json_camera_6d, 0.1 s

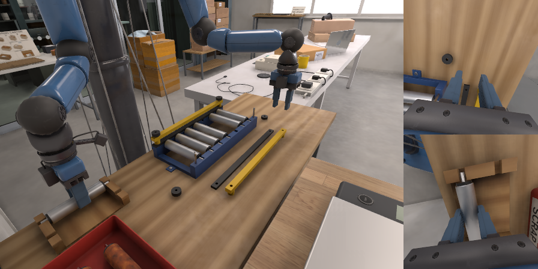R -298 154 544, 4 85 52, 77 31 -56, 30. L 299 -112 836, 4 86 52, 78 30 -55, 34. Base. Camera 435, -4 -85 -52
{"right": {"position": [-0.298, 0.154, 0.544], "rotation": [0.639, -0.422, 0.644, 0.769, 0.308, -0.561], "gripper": 0.030}, "left": {"position": [0.299, -0.112, 0.836], "rotation": [0.624, -0.424, 0.657, 0.781, 0.297, -0.550], "gripper": 0.034}, "base": [0.000, 0.000, 0.000]}

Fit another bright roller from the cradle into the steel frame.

{"right": {"position": [-0.299, 0.144, 0.538], "rotation": [0.638, -0.421, 0.644, 0.769, 0.307, -0.561], "gripper": 0.019}, "left": {"position": [0.299, -0.112, 0.836], "rotation": [0.624, -0.424, 0.657, 0.781, 0.298, -0.550], "gripper": 0.034}, "base": [0.000, 0.000, 0.000]}
